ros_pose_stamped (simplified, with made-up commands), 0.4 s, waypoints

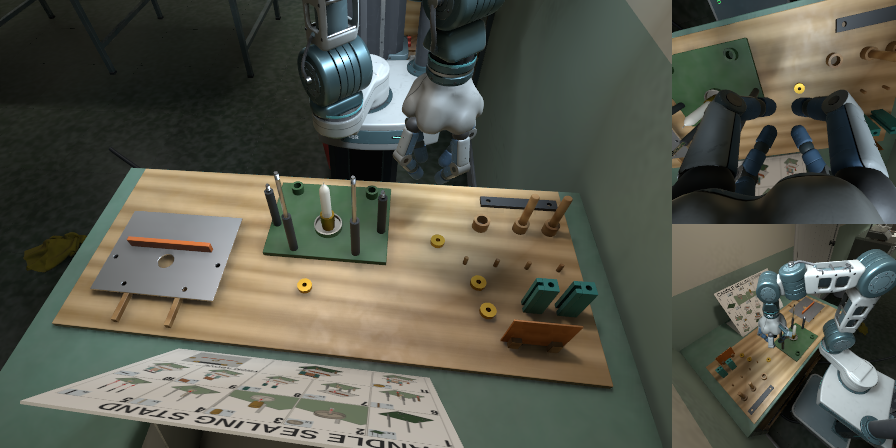R 447 127 1050, 0 -1 -100, 86 51 0, 33, tips 0 -26 157, 26 0 157, 0 26 158, -26 0 158. Base. Camera 927 31 1500, -61 -9 -78, -7 100 -6
pose: {position: {x: 0.4465, y: 0.1274, z: 1.0498}, orientation: {x: 0.496, y: 0.868, z: -0.002, w: 0.002}}
gripper: {position: 0.0335}
thumb: {thumb_x: 0.0000, thumb_y: -0.0261, thumb_z: 0.1570}
index: {index_x: 0.0259, index_y: 0.0000, index_z: 0.1570}
middle: {middle_x: 0.0000, middle_y: 0.0264, middle_z: 0.1575}
ring: {ring_x: -0.0264, ring_y: 0.0000, ring_z: 0.1575}
base: {forward: 0.0000, left: 0.0000, turn_left: 0.000}

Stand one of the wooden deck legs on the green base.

pose: {position: {x: 0.4343, y: 0.2936, z: 1.0307}, orientation: {x: 0.425, y: 0.905, z: 0.001, w: 0.002}}
gripper: {position: 0.0336}
thumb: {thumb_x: 0.0000, thumb_y: -0.0253, thumb_z: 0.1570}
index: {index_x: 0.0254, index_y: 0.0000, index_z: 0.1571}
middle: {middle_x: 0.0000, middle_y: 0.0265, middle_z: 0.1575}
ring: {ring_x: -0.0269, ring_y: 0.0000, ring_z: 0.1575}
